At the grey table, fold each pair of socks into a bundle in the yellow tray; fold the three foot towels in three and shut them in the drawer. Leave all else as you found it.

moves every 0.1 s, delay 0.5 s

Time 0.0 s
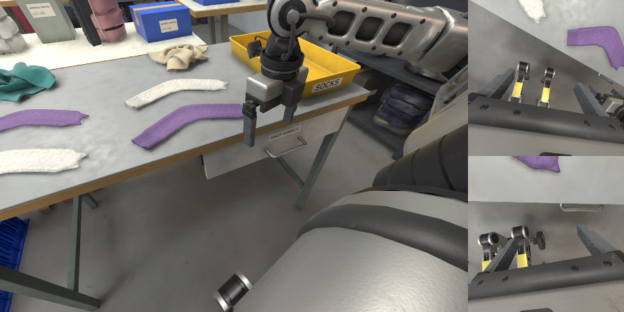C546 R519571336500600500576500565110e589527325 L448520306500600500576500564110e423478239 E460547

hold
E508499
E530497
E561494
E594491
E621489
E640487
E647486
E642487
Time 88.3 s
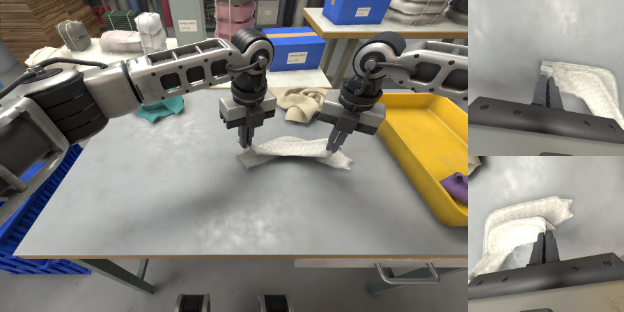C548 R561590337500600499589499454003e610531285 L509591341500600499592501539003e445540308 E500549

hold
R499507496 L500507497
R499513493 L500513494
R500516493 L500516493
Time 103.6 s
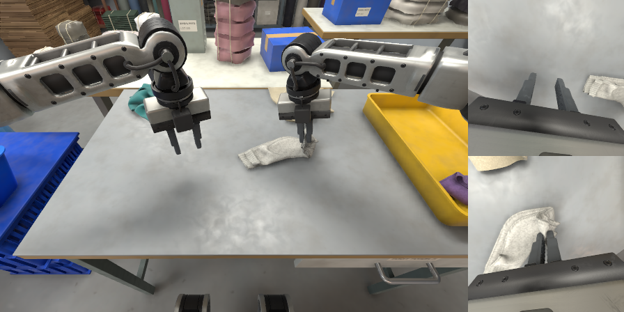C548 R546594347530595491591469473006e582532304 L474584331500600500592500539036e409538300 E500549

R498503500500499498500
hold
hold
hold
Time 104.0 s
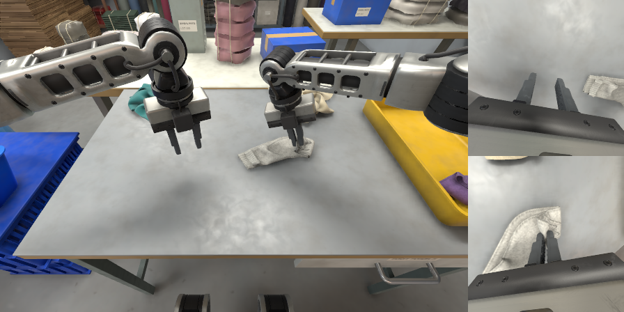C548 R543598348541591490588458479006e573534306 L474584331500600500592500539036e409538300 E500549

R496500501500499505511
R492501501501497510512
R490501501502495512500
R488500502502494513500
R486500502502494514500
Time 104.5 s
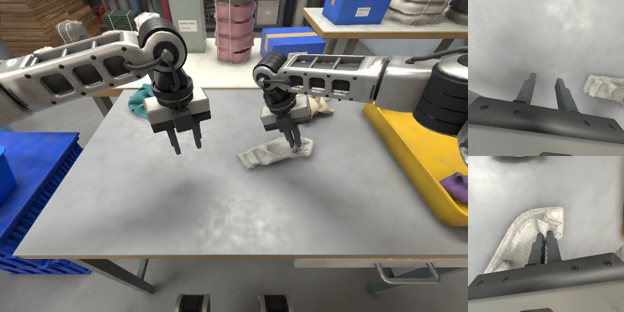C548 R542599348543590491588456480006e572535307 L474584331500600500592500539036e409538300 E500549

R485500501502493514500
R483500501502492514500
R483499501501493512503
R489500500500496507500
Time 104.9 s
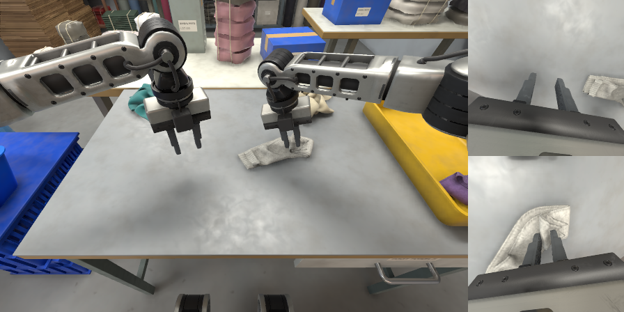C548 R539599349532595494593467483018e576535306 L474584331500600500592500539036e409538300 E500549

R497500500500499503500
hold
hold
hold
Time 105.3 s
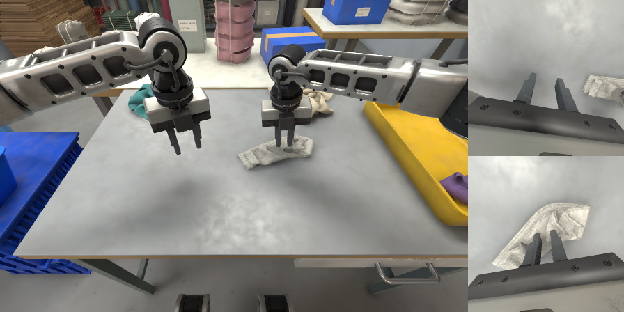C548 R532599350509600499599491495018e582537304 L474584331500600500592500539036e409538300 E500549

hold
R498495499500497501503 L492499501
R495489499500495502508 L483497502
R493485498500493502500 L476495502
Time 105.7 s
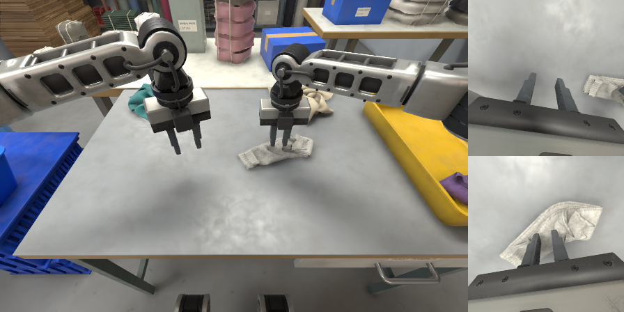C548 R530599350505600500600495497021e582537303 L474584331500600500592500539036e409538300 E500549

R491485497500491503503 L471494502500501500500
R489490495500490502500 L469493503500503500500
R487497493500489501503 L469493504500505500500
R483502490500488501500 L469493505500507501500
R480504487500489500503 L469493505500508501500
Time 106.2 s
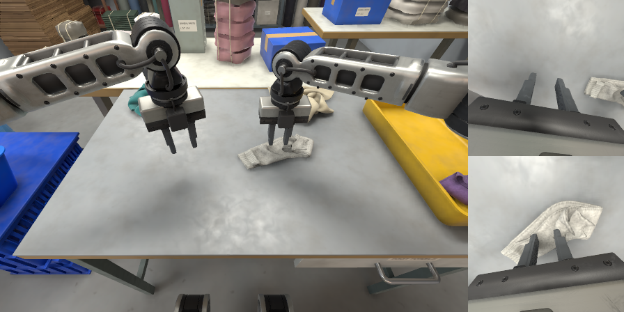C548 R529596349503600500600497502029e583535303 L469583331500600500592500539036e404537297 E500549

R479504485500489500500 L469493506500508500500
R479504485500489500500 L470494506500507500500
R483504488500491500500 L476495505500506501500
R488503491500493500500 L483496503500504501500
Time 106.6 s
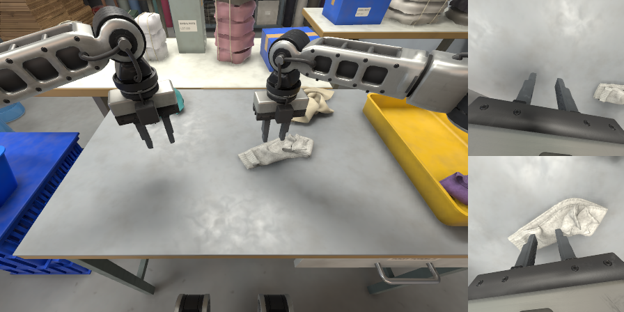C548 R524593347500600500598500518035e581535304 L455581333500600500594500533036e396536291 E500549

R494501496 L491498502500502500500
R498500499499499500503
R500500500
hold
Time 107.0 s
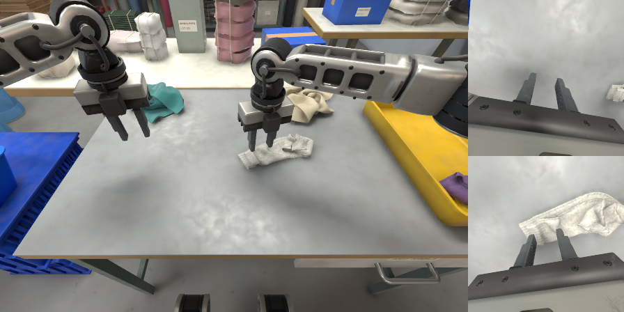C548 R515594340500600500594499534038e577536305 L442578335500600500598500522036e390534286 E500549

hold
hold
R501508501502501498500
R502515501503501495500
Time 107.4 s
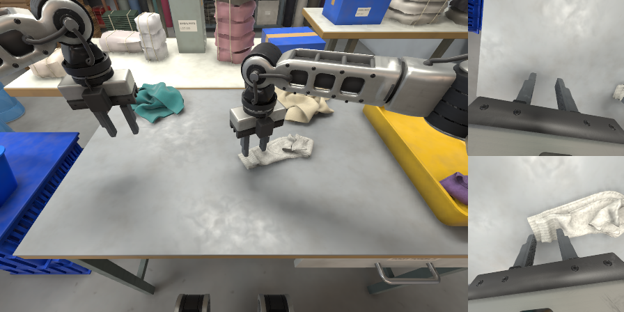C548 R512595339500600500592500538041e576536306 L439577336500600500598500519036e389534285 E500549

R501518500502500496500
R500516501
R500510500
R500503500
hold
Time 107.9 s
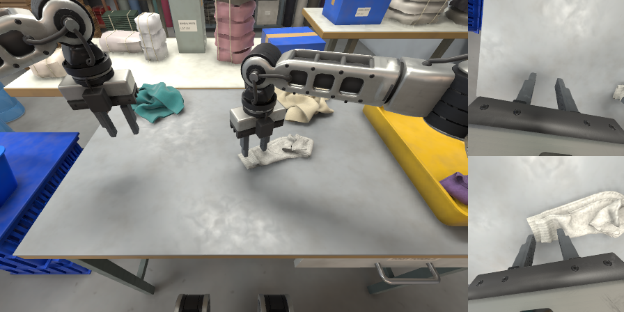C548 R513597339503600501593497538041e575537306 L439577336500600500598500519036e389534285 E500549

hold
R500501500
R500502500
R501504500
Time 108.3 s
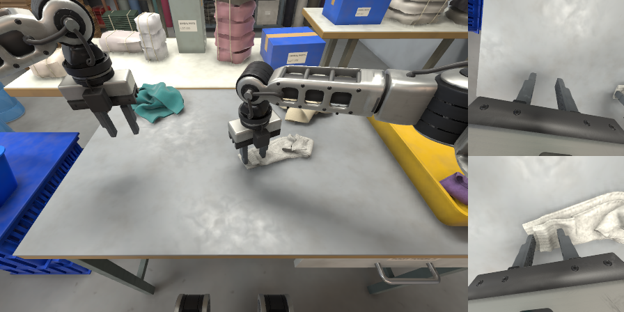C548 R513603339505600503592494538041e574539306 L439577336500600500598500519036e389534285 E500549

R501504500
R501505500 L500500500
hold
R501504500
hold
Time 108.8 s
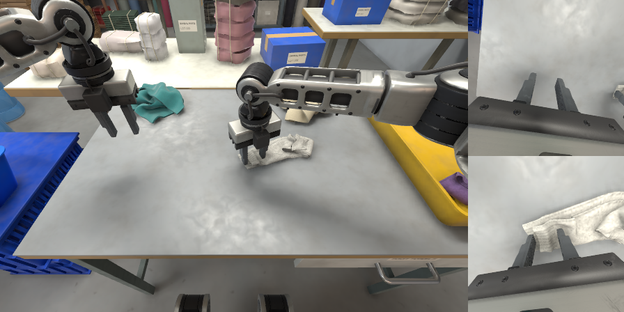C548 R513603339505600503592494538041e574539306 L439577336500600500598500519036e389534285 E500549

R501504500500500499492
R503504501
R504504501500500499487
R506503502
R506503502500500499490
R505504501500500499490
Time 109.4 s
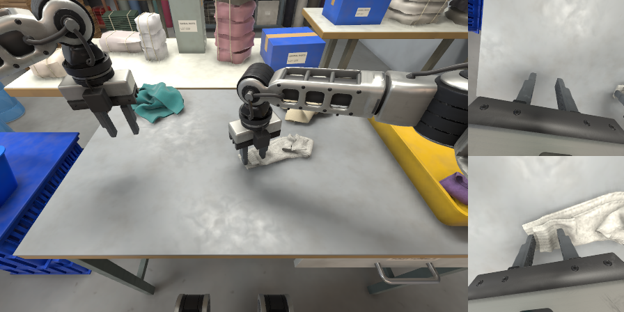C548 R513603339504600503592495538039e574539306 L439577336500600500598500519036e389534285 E500549

R505504501500500499495
R505504501
R505504501500501500495
R505503501
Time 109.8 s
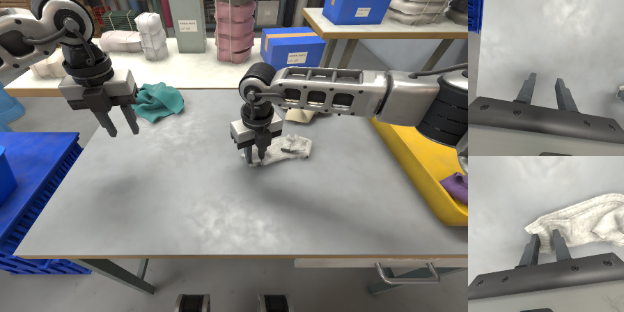C548 R514603340505600503592495538016e575539306 L439577336500600500598500519036e389534285 E500549

R505504501
R504504501499500499500
hold
hold
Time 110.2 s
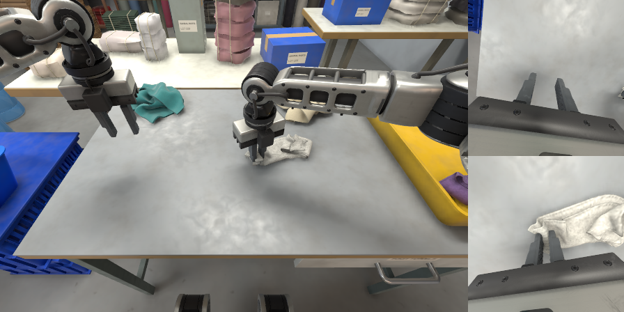C548 R515603340505600503592494538007e576539305 L439577336500600500598500519036e389534285 E500549

hold
hold
hold
hold
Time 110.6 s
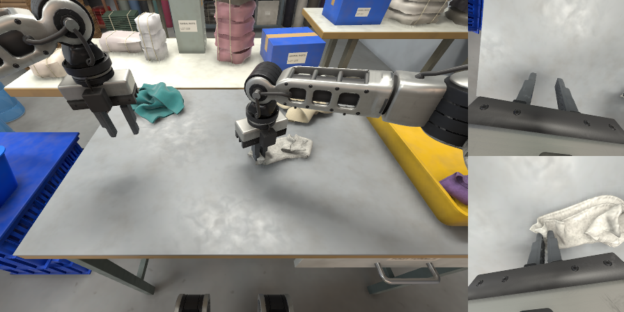C548 R516603341505600503593494538007e577539305 L439577336500600500598500519036e389534285 E500549

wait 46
R503501500499500501500
R504496501498500503500
R506491502497500505500
R507487502497501506500
R509487503498502506500
R510489503498503506500
R511490504498503505500
R512491504498503505500
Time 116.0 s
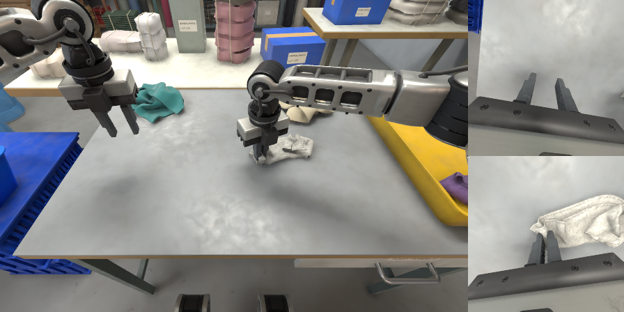C548 R518602341502600501593498538006e579538304 L439577336500600500598500519036e389534285 E500549

R512491504498503505500
R512492504498503505500
R509493503498502504500
R506495503499502503500
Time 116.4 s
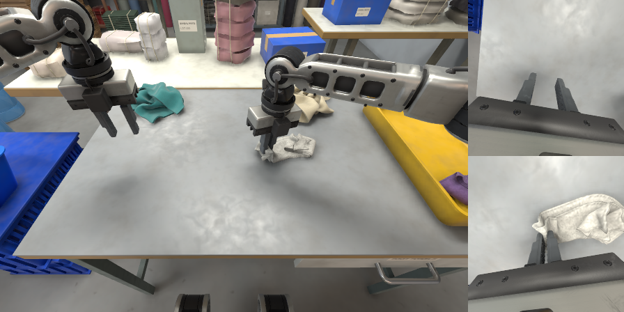C548 R522597342493600497594508534006e585537302 L439577336500600500598500519036e389534285 E500549

R504497501
hold
R500500500
hold
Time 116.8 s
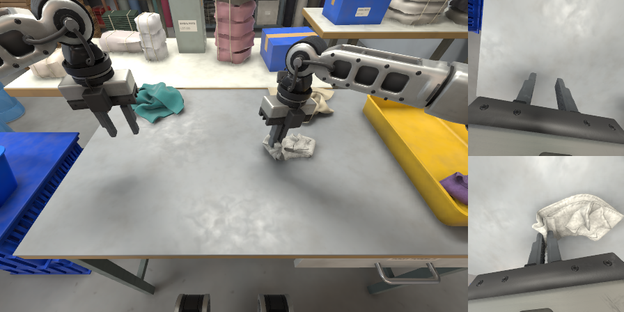C548 R526593344486599495594515531006e589537300 L439577336500600500598500519036e389534285 E500549

hold
R503501501500501502500
R506501503499503504500
R510501505498505506500
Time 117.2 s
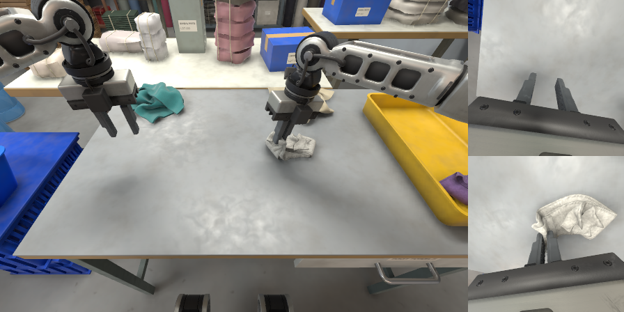C548 R528592344483598495594518529006e591537299 L439577336500600500598500519036e389534285 E500549

R512501506498506507500
R513502505499506507500
R512503504499506507500
R512506504499505506500
R511508504499505505500
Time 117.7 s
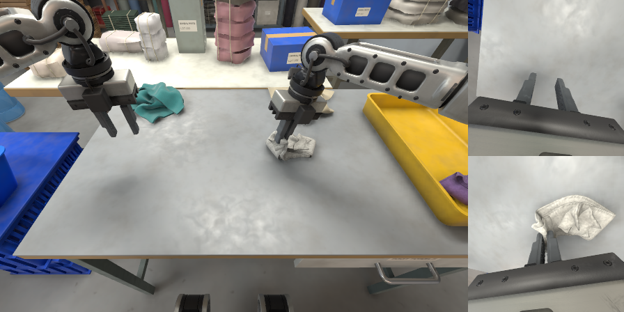C548 R531592346478597494594523525006e594538298 L439577336500600500598500519036e389534285 E500549

R509507503499504504500
R506504502500503503500
R503503501
R501501500
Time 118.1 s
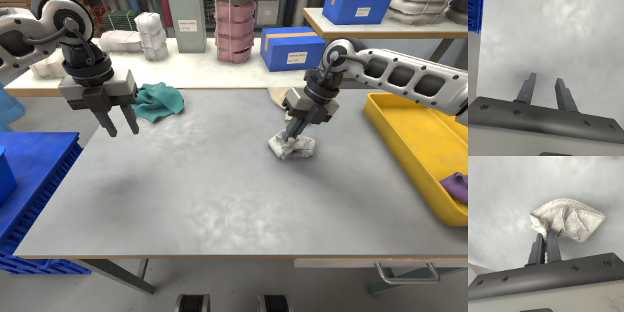C548 R536593348467594495593533516006e599540294 L439577336500600500598500519036e389534285 E500549

hold
hold
R504501499500501495511
R508501499500502490513
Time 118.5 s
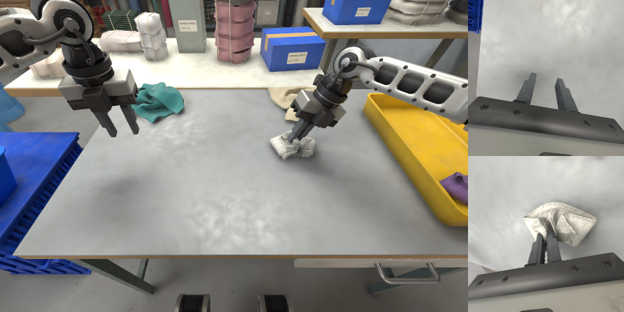C548 R539596349463593496592537511006e601542292 L439577336500600500598500519036e389534285 E500549

R510502500501502487500
R513503501502503486500
R515503502501503486500
R516503501501503487500
R516502501501504488500
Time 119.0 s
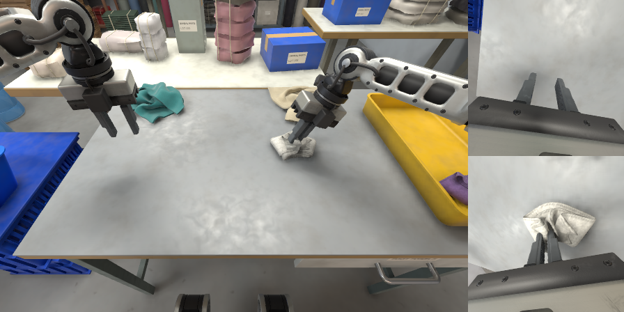C548 R540596348468595496594532511019e600541292 L439577336500600500598500519036e389534285 E500549

R516502500500504489500
R509501501500502493500
R503500500
hold
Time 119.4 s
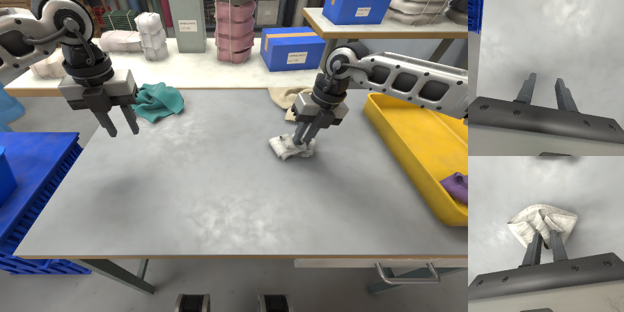C548 R546597349488599499599513507019e599538294 L439577336500600500598500519036e389534285 E500549

R500500500
hold
R500496500500502500505
R501487500500506500500
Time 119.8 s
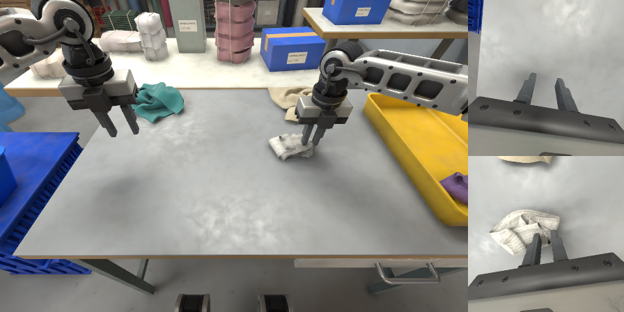C548 R551598349500600500600500502019e598537295 L439577336500600500598500519036e389534285 E500549

R501480500501510501510
R500482501501515501500
R499487500500518500510
R497491500499518500500
R496493500500518500511e498493502
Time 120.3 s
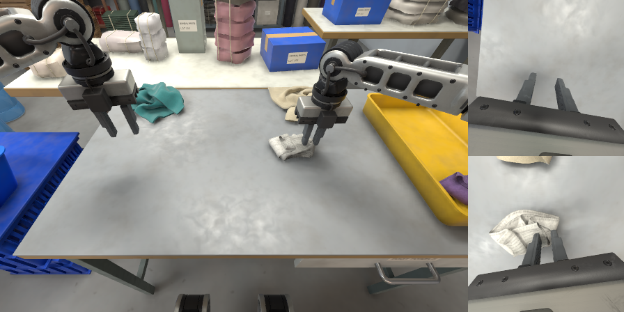C548 R551597349500600500600500501024e598537295 L439577336500600500598500519036e389534285 E500549

R495495500500518500500
R494496499500518500511
R494497499500518500500
R494498499500518500511
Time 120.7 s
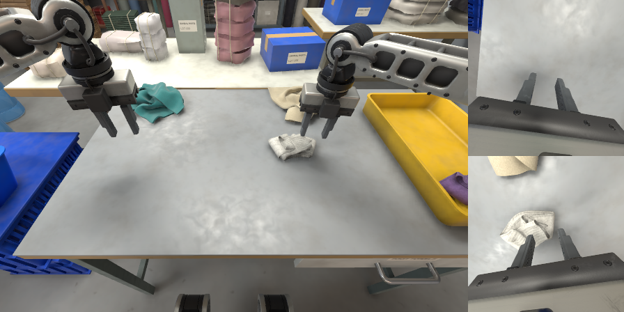C548 R551589349500600500597500477044e599534295 L439577336500600500598500519036e389534285 E500549

R494498500500518500500
R494499500500518500506
R495500500500518500500
R495501499500518500505
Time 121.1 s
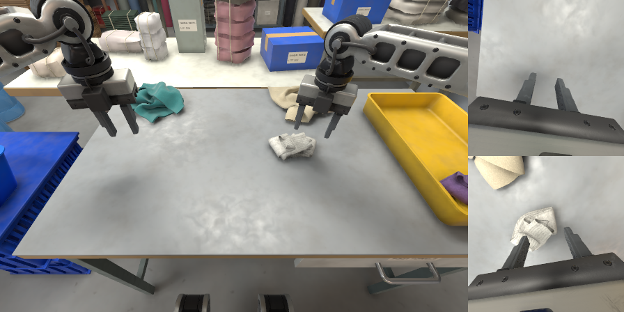C548 R549587349500600500589500454066e598532295 L439576336500600500598500519036e389534285 E500549

R496501499500518500500
R496502500500518500505
R496503500500518500500
R496503500500518500504
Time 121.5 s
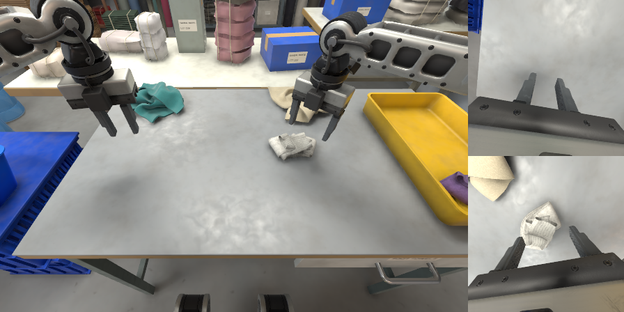C548 R546586349500600500570500429083e596531297 L439576336500600500598500519036e389534285 E500549

R496503500500517500500
R496503500500518500505
R496504500500518500500
R497503500500516500500
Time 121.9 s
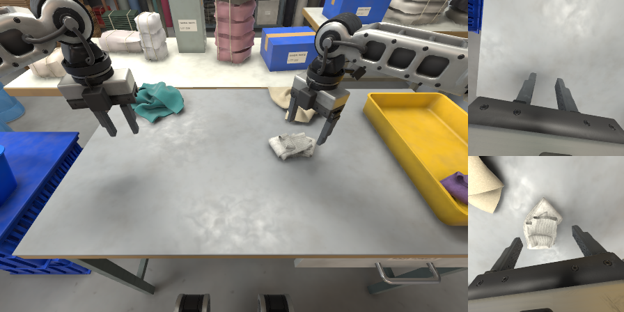C548 R544587349500600500548500412093e595532297 L439576336500600500598500519036e389534285 E500549

R498502500500513500500
R498501500500509500500
R499501500
R500501500500501500503
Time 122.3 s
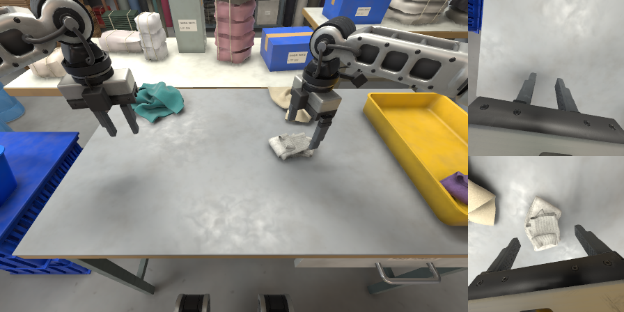C548 R543588349500600500526500403102e594533298 L439577336500600500598500519036e389534285 E500549

hold
hold
hold
hold
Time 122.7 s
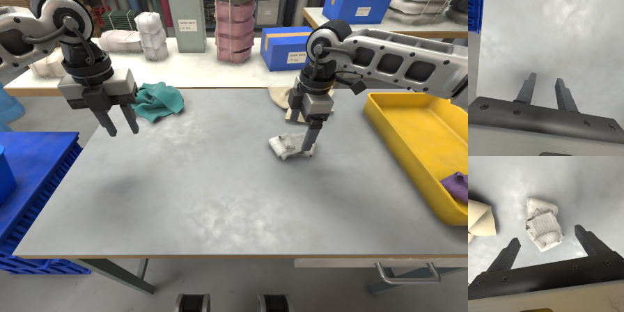C548 R542589349500600500505500400102e593533298 L439576336500600500598500519036e389534285 E500549

R498504500
R496510501
R494516502500501500500
R494519502
R496521501500501500500
R498521501
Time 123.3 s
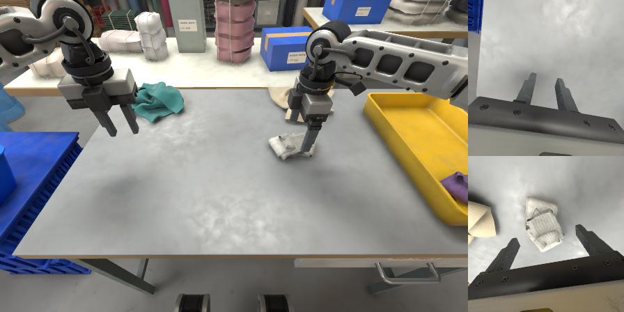C548 R542589349500600500505500400105e593534298 L439576336500600500598500519036e389534285 E500549

R500517500
R500512500
R500506500
hold
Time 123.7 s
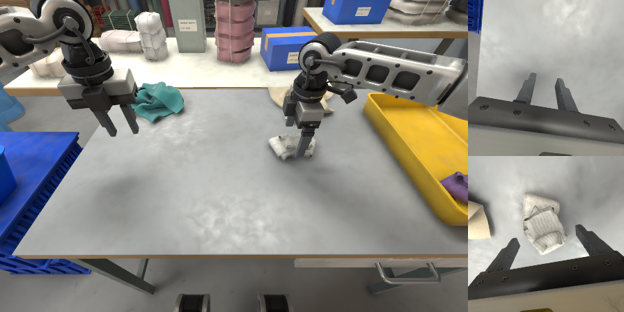C548 R539597349500600500504500400105e591537299 L439577336500600500598500519036e389534285 E500549

hold
R500500500500500500489
hold
hold
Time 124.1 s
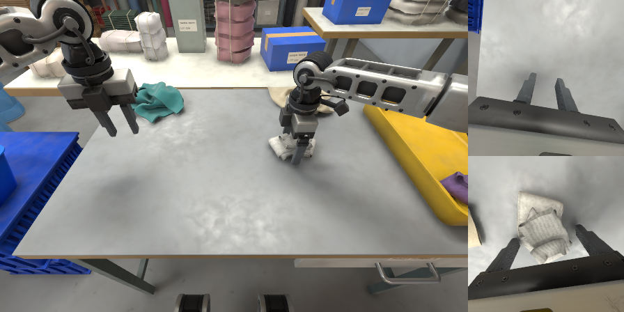C548 R539603349500600500503500400105e590540299 L439576336500600500598500519036e389534285 E500549

hold
R500499500500500500487
hold
R500500500500500500488
hold
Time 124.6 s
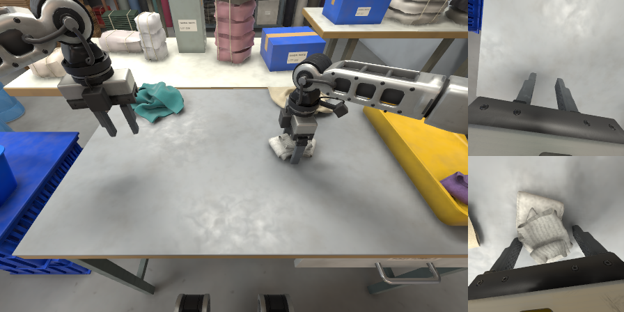C548 R539603349500600500503500400094e590540299 L439577336500600500598500519036e389534285 E500549

hold
hold
R500500500500500500490
R500500500500500500490
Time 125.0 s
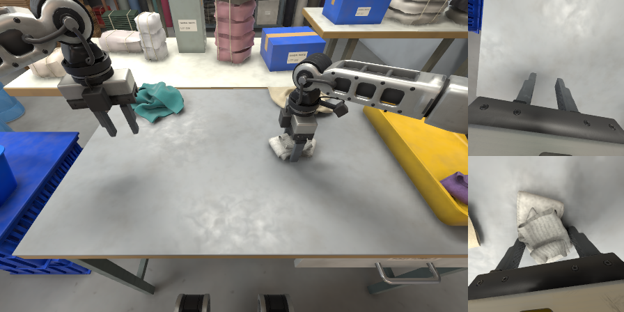C548 R539603349500600500503500400069e590540299 L439576336500600500598500519036e389534285 E500549

R501500500500500500496
hold
R500500500
hold
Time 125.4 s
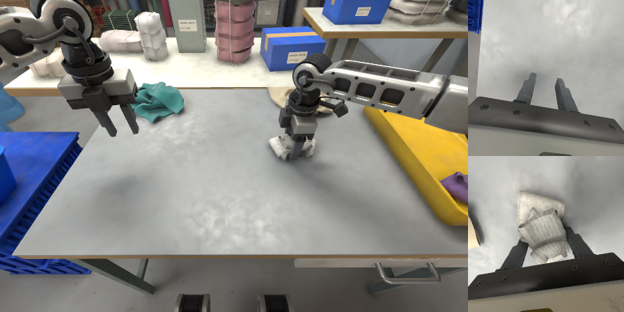C548 R539603349500600500503500400059e590540299 L439577336500600500598500519036e389534285 E500549

R500500500500500500490
hold
R500499500500500500497
hold
R500500500500500500490
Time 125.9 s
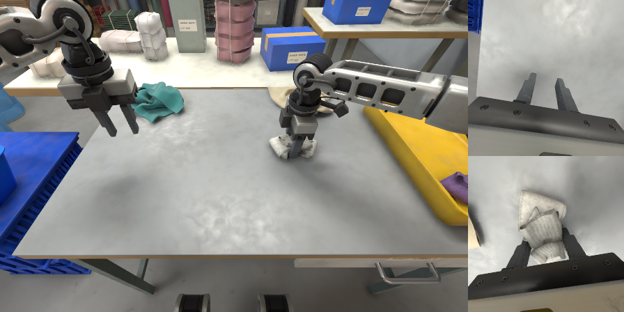C548 R539603349500600500503500400055e590540299 L439576336500600500598500519036e389534285 E500549

hold
R500500500500500500497
hold
R500500500500500500490
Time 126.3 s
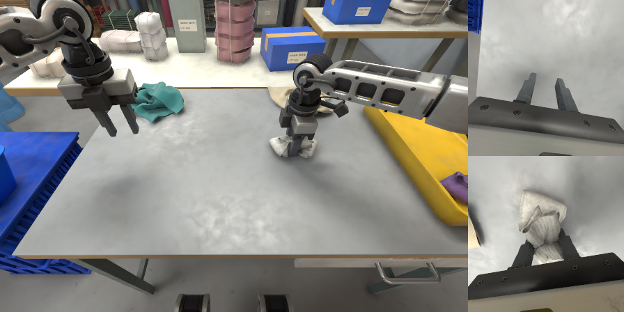C548 R539603349500600500503500400042e590540299 L439576336500600500598500519036e389534285 E500549

hold
R500500500500500500497
hold
hold
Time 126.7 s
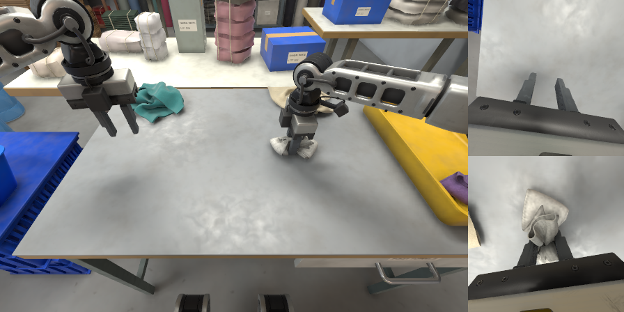C548 R539603349500600500503500400030e590540299 L439577336500600500598500519036e389534285 E500549

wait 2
R501494500
R502487499
R502483499
R502483500500501500500
R502483500
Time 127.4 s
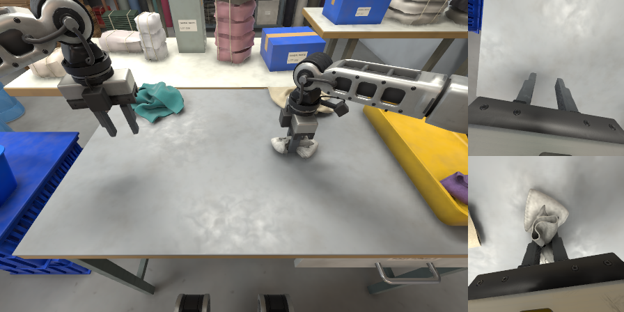C548 R539603349500600500503500400020e590540299 L439577336500600500598500519036e389534285 E500549

R502485500
R502490500
hold
hold
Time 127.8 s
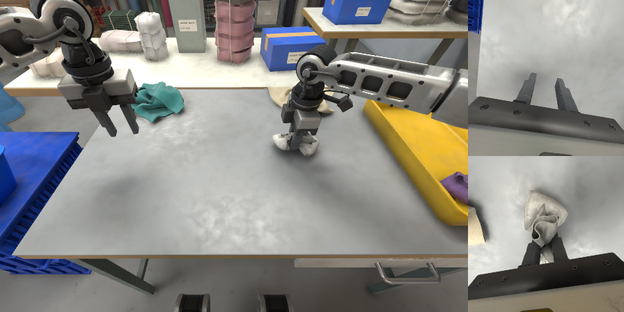C548 R540597349500600500503500400020e592537299 L439576336500600500598500519036e389534285 E500549

hold
R509497500
R520493499
R529488499
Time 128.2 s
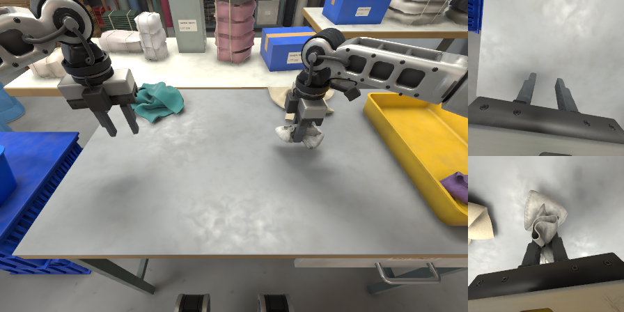C548 R541592349500600500502500400020e592535299 L439576336500600500598500519036e389534285 E500549

R534486500
R536485500
R537486499
R538487499
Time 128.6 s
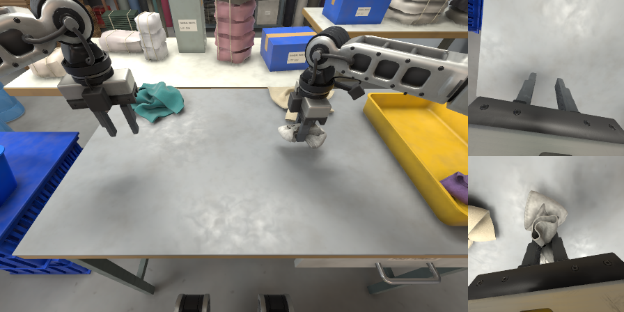C548 R545591349500600500502500400020e595534297 L439577336500600500598500519036e389534285 E500549

R538488499500500500500
R538491499e516493484
R539494499
R540497500
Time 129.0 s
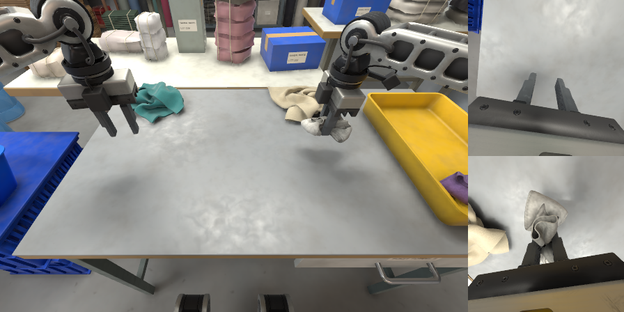C548 R558585349500600500503500400020e602532292 L439577336500600500598500519036e389534285 E500549

R540498500
R540498499500501500500
R540498499
R540499499
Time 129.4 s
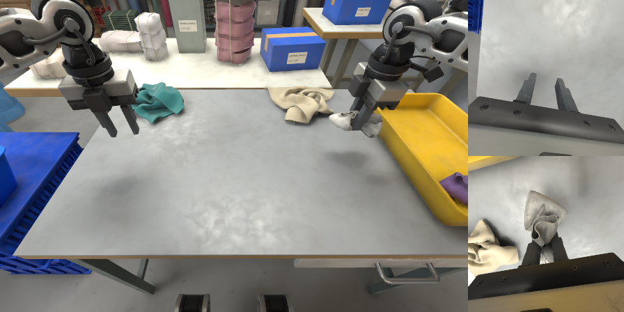C548 R577581348500600500503500400020e611530284 L439577336500600500598500519036e389534285 E500549

R540499499500501499500
R539499499
R539499500500501500500
R540499500500501500500
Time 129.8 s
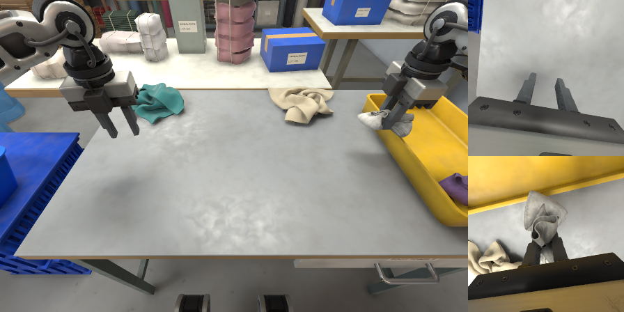C548 R595580348499600500502500400020e615530279 L439578336500600500598500519036e389534285 E500549

R540501500
R539506500
R536512500
R530520500
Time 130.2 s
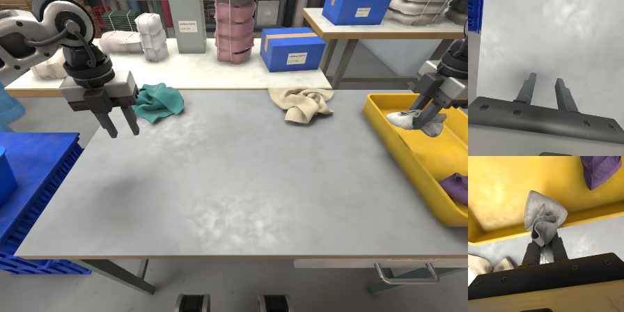C548 R613580348500600500501500400020e617530276 L439577336500600500598500519036e389534285 E500549

R523527501
R513534501
R504536500
R500530500
